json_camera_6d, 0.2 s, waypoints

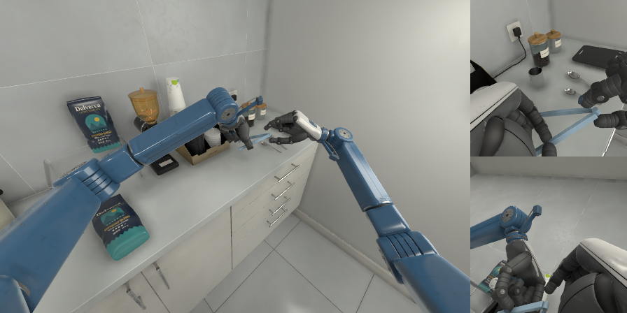R 151 -94 785, -90 24 37, -40 -78 -48, 22, tips 21 37 176, 22 101 178, 9 61 103, -14 58 91, -31 56 78. L 64 -43 803, 42 75 50, 15 49 -86, 0, tips 25 -56 154, 26 -79 156, 9 -64 89, -14 -61 79, -31 -59 72. Camera 588, 0 -80 -60
{"right": {"position": [0.151, -0.094, 0.785], "rotation": [-0.177, 0.583, -0.793, -0.405, -0.778, -0.481], "gripper": 0.022, "thumb": [0.021, 0.037, 0.176], "index": [0.022, 0.101, 0.178], "middle": [0.009, 0.061, 0.103], "ring": [-0.014, 0.058, 0.091], "little": [-0.031, 0.056, 0.078]}, "left": {"position": [0.064, -0.043, 0.803], "rotation": [0.895, -0.436, -0.099, 0.145, 0.492, -0.858], "gripper": 0.000, "thumb": [0.025, -0.056, 0.154], "index": [0.026, -0.079, 0.156], "middle": [0.009, -0.064, 0.089], "ring": [-0.014, -0.061, 0.079], "little": [-0.031, -0.059, 0.072]}}

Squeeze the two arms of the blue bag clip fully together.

{"right": {"position": [0.151, -0.094, 0.785], "rotation": [-0.177, 0.583, -0.793, -0.405, -0.778, -0.481], "gripper": 0.021, "thumb": [0.021, 0.038, 0.177], "index": [0.022, 0.098, 0.178], "middle": [0.009, 0.061, 0.105], "ring": [-0.014, 0.057, 0.093], "little": [-0.031, 0.056, 0.080]}, "left": {"position": [0.064, -0.043, 0.803], "rotation": [0.895, -0.436, -0.099, 0.145, 0.493, -0.858], "gripper": 0.000, "thumb": [0.025, -0.061, 0.151], "index": [0.027, -0.072, 0.152], "middle": [0.009, -0.064, 0.089], "ring": [-0.014, -0.062, 0.079], "little": [-0.031, -0.059, 0.072]}}
